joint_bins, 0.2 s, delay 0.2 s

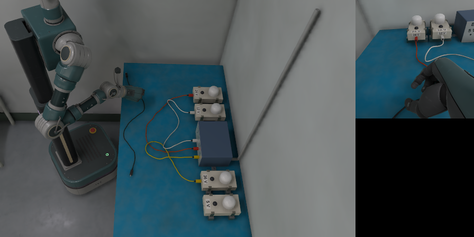R joints -41 12 -3 134 -11 -41 77, 347 -157 844, 47 46 -75, 71 -70 2, 11, tips 15 28 125, 15 65 126, 7 44 74, -10 40 66, -21 39 59. Torso joints 748. Base. Camera -192 -1138 2224, 37 43 -82, 83 -55 9

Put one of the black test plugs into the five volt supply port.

142 128 107 118 130 127 115 29 128 128 128 128 128 128 128 128 128 128 128 128 128 128 128 129 128 128 128
